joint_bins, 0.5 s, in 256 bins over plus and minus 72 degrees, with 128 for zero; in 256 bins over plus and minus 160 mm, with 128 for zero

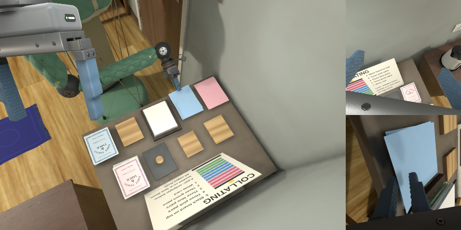R joints 13 3 -68 101 -38 -91 -15, 540 202 838, 77 -14 -62, 61 -11 78, 18. L joints 120 13 -90 96 80 -67 43, 760 -239 1591, 62 -38 -69, -67 -71 -21, 110. Torso joints 873. Base. Camera 946 -195 1859, -28 25 -93, 64 77 2

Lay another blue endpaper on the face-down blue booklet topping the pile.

130 129 125 129 120 128 130 0 128 128 128 128 128 128 128 255 128 128 128 128
